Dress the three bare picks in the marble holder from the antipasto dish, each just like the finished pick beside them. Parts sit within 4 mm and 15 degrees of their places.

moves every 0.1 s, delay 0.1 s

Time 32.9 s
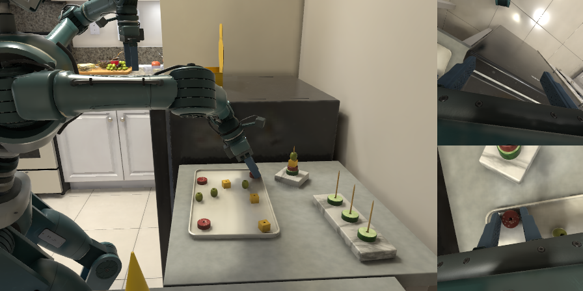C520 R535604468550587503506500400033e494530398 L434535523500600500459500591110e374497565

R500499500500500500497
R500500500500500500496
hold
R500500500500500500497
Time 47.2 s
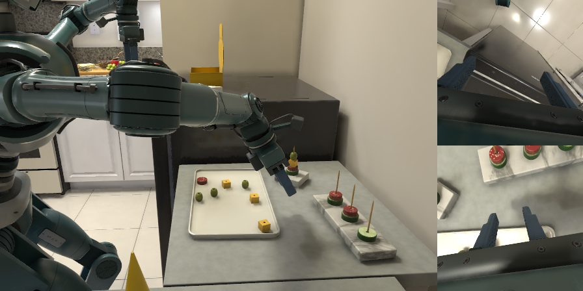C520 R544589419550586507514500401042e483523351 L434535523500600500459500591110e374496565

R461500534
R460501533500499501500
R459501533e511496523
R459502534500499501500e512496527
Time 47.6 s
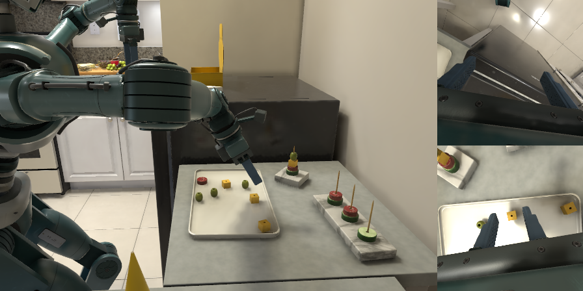C520 R527589432550586508515500401042e486523356 L434534523500600500459500591110e374497565

R461503534e512497530
R461505533499499500500
R461504533
R463505531
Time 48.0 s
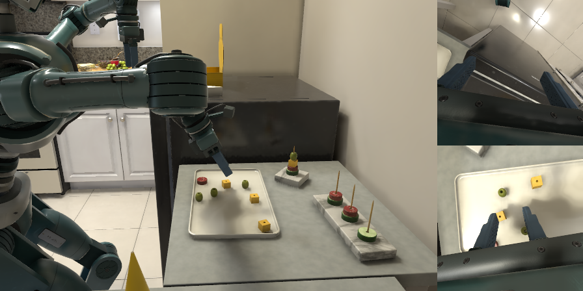C520 R510590446550586508516499401042e491522369 L434535523500600500459500591110e374497565

R468506528
R475506521
R482505516
R490503508
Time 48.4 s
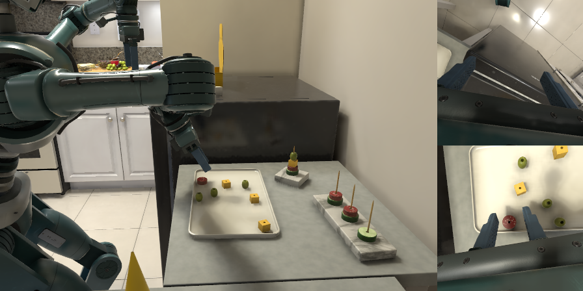C520 R497593457550586508516499401042e494524384 L434534523500600500459500591110e374497565

hold
hold
hold
hold
R501508500501499500497
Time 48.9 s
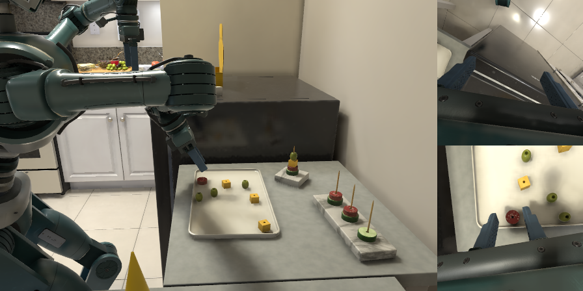C520 R495593458550586508516500401042e494525387 L434534523500600500459500591110e374497565

R502517500501499501496e500506501
R502522500500500501500
R501520500500500500497
R500516500
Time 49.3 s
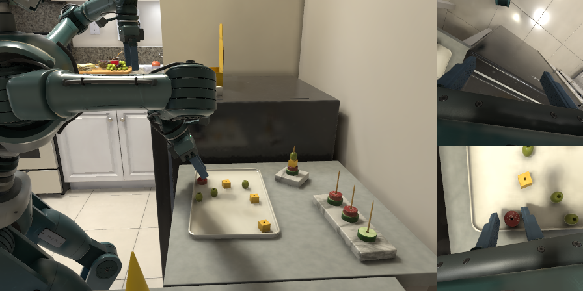C520 R496600458549587508517500401035e494527387 L434534523500600500459500591110e374496565

R500511500
hold
hold
hold
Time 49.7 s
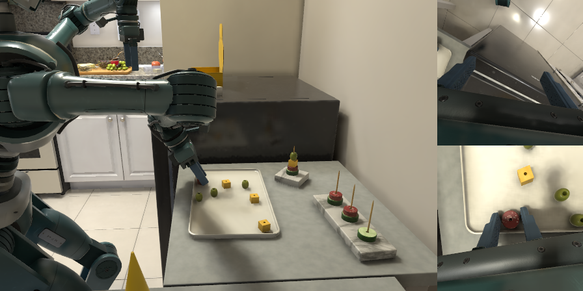C520 R496604458549587509517500401035e494530388 L434534523500600500459500591110e374496565

R500500500500500500497
R500500500500500500496
hold
R499500500500500500497
hold
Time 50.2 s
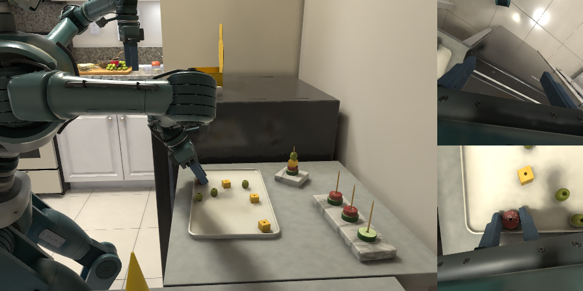C520 R496604458549587509517500401029e494530388 L434534523500600500459500591110e374496565

R500500500
R501495500
R502487499
R506477495
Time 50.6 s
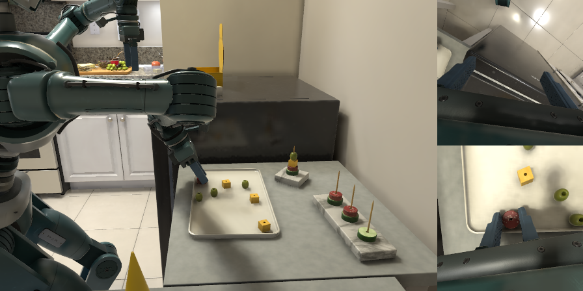C520 R496602458549587509517500401029e494530388 L434534523500600500459500591110e374496565

R512470488
R519467480e495478471
R526470472e492480462
R531474467e488484458
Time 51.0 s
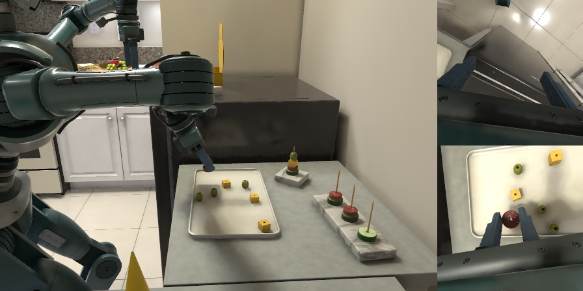C520 R502590452549587509517500401029e493523380 L434534523500600500459500591110e374496565

R534479464500501500500
R535483463
R535485462
R536488461
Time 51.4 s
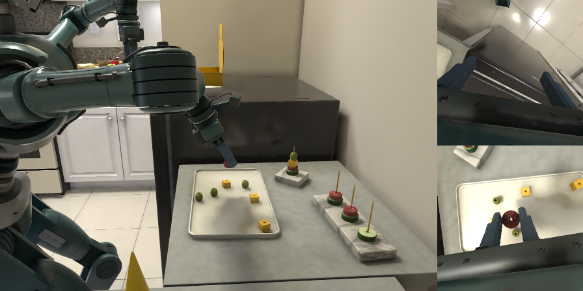C520 R516582437549587509516500401029e488519361 L434534523500600500459500591110e374497565

R537490460500501499500e483501469
R536492461e485501476
R536493461500501500500e486502479
R536494461e487503482
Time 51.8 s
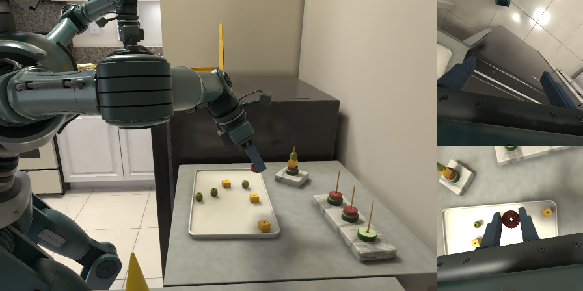C520 R532577421549587508515500401029e481519348 L434534523500600500459500591110e374496565

R537494461e490502487
R538496461499501499500
R538497462
R539498463
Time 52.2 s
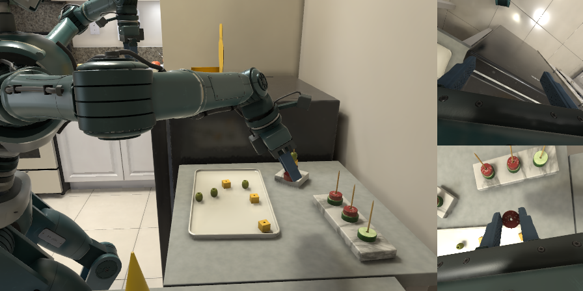C520 R548575404549587507514500401029e476520342 L434534523500600500459500591110e374496565

R540498465500501500500
R539498469
R536500475
R532500483
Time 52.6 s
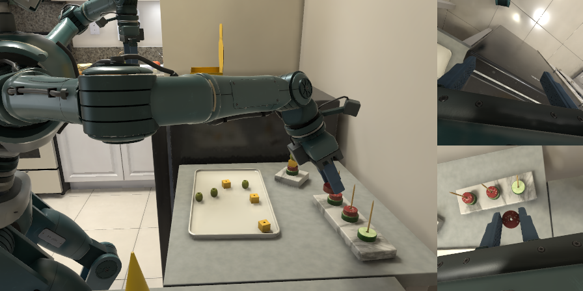C520 R565575390549587507513500401029e477522342 L434534523500600500459500591110e374496565

R525501491
R516500497
R507500499
hold
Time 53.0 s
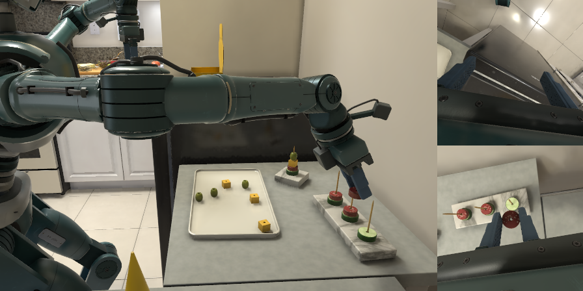C520 R574575387549587507514500401029e481522348 L434534523500600500459500591110e374496565

hold
hold
R510500501
R518500503e511498518
R520502504e511499520
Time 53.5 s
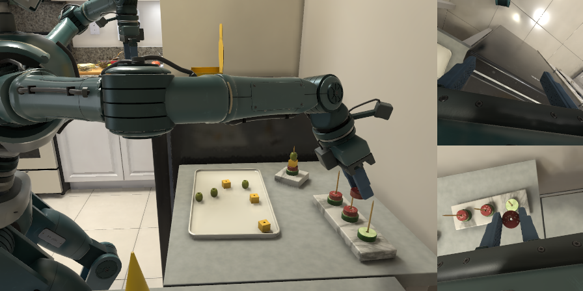C520 R576575387549587507513500401029e482523349 L434534523500600500459500591110e374496565

R516502503
R510504501
R505505501
R502507500
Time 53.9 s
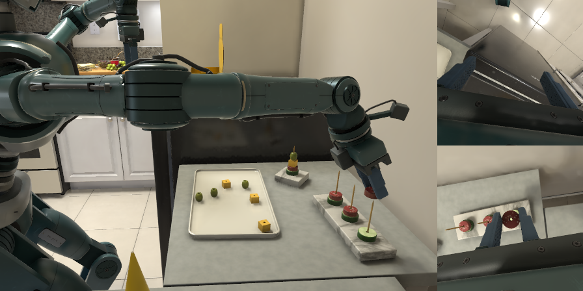C520 R582576388549587507514500401029e486523357 L434534523500600500459500591110e374496565

R501510500
R500516500
R500521500
R500526500
